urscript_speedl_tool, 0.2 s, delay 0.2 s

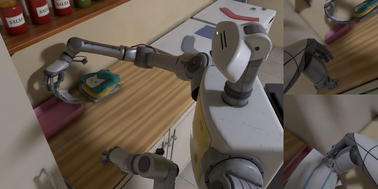R -426 753 880, -25 94 -24, -58 -34 -74, 0, tips 18 48 132, 27 60 136, 5 59 136, -11 52 132. L -100 825 514, -26 95 17, 79 31 -53, 59, tips 13 -13 134, 25 -89 135, 7 -89 135, -12 -89 131. Base. Camera 915, 0 67 75, 100 0 0

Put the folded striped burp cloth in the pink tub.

speedl(in_tool([0.005, 0.030, 0.051, 0.06, 0.01, 0.04]), a=5) # right
rq_move(255) # right
set_thumb([0.000, 0.000, 0.000]) # right
set_index([0.000, 0.000, 0.000]) # right
set_middle([0.000, 0.000, 0.000]) # right
set_ring([0.000, 0.000, 0.000]) # right
speedl(in_tool([0.000, 0.000, 0.000, 0.00, 0.00, 0.00]), a=5) # left
rq_move(109) # left
set_thumb([0.000, 0.000, 0.000]) # left
set_index([0.000, 0.000, 0.000]) # left
set_middle([0.000, 0.000, 0.000]) # left
set_ring([0.000, 0.000, 0.000]) # left
set_base([0.000, 0.000, 0.00])
